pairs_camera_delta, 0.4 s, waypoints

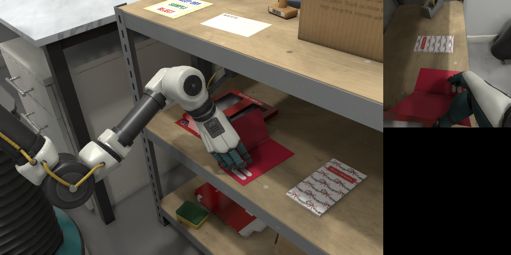R 109 33 909, 35 24 91, 41 83 -38, 96, tips 15 -12 123, 21 106 124, 4 106 125, -11 104 122, -28 104 102. Camera 619, -9 -81 -58

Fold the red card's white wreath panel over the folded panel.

position x=+14 y=+3 z=-6 rotation rx=+6.4 ry=+17.6 rz=+10.5 thumb thumb_x=+0 thumb_y=+0 thumb_z=+0 index index_x=+0 index_y=+0 index_z=+0 middle middle_x=+0 middle_y=-1 middle_z=+0 ring ring_x=-2 ring_y=+6 ring_z=-1 little little_x=+0 little_y=+0 little_z=+0
